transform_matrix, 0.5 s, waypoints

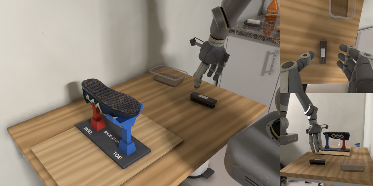R 499 -173 124, 25 -10 -96, 17 -97 14, 75, tips 0 -50 175, 30 48 178, 0 48 178, -30 47 178. Base. Camera -94 613 588, 70 -52 -49, -60 -80 -1
matrix: 0.952 0.170 0.253 0.499 0.200 -0.975 -0.098 -0.173 0.230 0.144 -0.963 0.124; gripper: 0.075; thumb: 0.000 -0.050 0.175; index: 0.030 0.048 0.178; middle: 0.000 0.048 0.178; ring: -0.030 0.047 0.178
base: 0.000 0.000 0.000

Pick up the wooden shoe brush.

matrix: 0.982 0.188 0.016 0.503 0.188 -0.982 -0.007 -0.174 0.015 0.010 -1.000 0.067; gripper: 0.057; thumb: 0.000 -0.042 0.175; index: 0.030 0.038 0.178; middle: 0.000 0.038 0.178; ring: -0.030 0.038 0.178
